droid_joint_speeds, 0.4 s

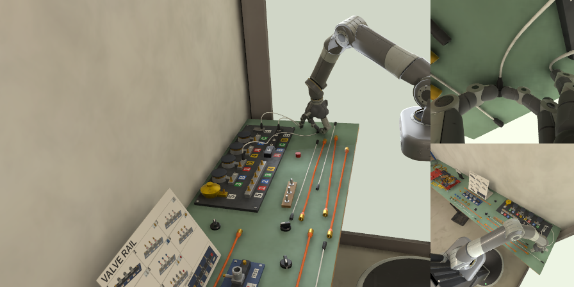R joints 32 60 -14 86 -4 33 -11, 515 -463 14, -1 -21 -98, 77 -62 13, 4, tips 0 -19 159, 30 95 176, 0 9 161, -30 94 177. Torso joints 878. Base. Camera 272 1548 1019, 33 -82 -46, -94 -32 -12

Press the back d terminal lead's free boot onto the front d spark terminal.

[0.00, 0.00, 0.00, 0.01, 0.00, 0.00, 0.00, 0.91, 0.000, -0.042, 0.008, 0.000, 0.051, -0.030, 0.000, 0.066, 0.015, 0.000, 0.046, -0.023, 0.000, 0.000, 0.000, 0.000]
